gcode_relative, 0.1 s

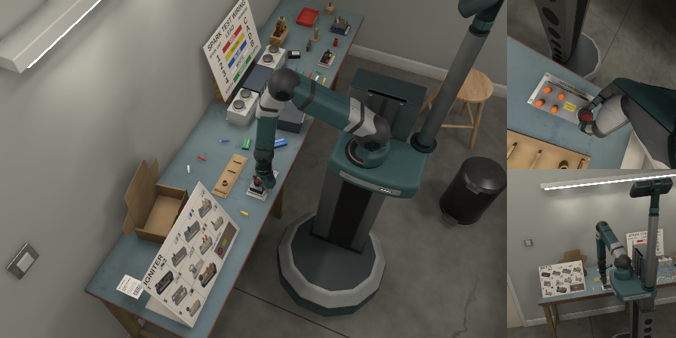R 132 -366 80, -15 -59 -80, 20 77 -60, 14, tips 15 26 124, 15 68 125, 7 43 69. Base. Camera 1058 29 1614, -52 -24 -82, -41 91 0

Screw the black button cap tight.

G91 G1 X1.7 Y-0.5 Z-0.1 A-0.2 B0.0 C-11.0 S0.0
